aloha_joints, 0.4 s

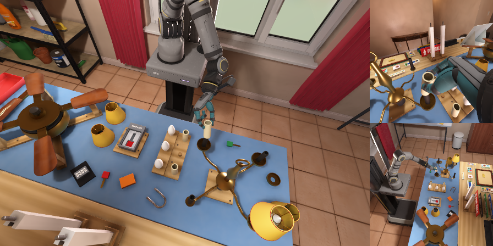R joints -29 22 21 122 78 -49 16, 468 277 1003, 57 50 -65, 67 -75 1, 12, tips 13 22 104, 13 56 105, 6 38 53. Torso joints 586. Base. Camera 818 262 1511, -54 -10 -83, -28 96 6
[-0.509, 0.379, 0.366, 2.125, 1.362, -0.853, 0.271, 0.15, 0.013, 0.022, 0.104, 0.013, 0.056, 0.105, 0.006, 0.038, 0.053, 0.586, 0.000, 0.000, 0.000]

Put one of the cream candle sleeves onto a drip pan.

[-0.508, 0.410, 0.364, 2.081, 1.409, -0.849, 0.190, 0.00, 0.014, 0.035, 0.101, 0.015, 0.043, 0.101, 0.006, 0.037, 0.053, 0.586, 0.000, 0.000, 0.000]
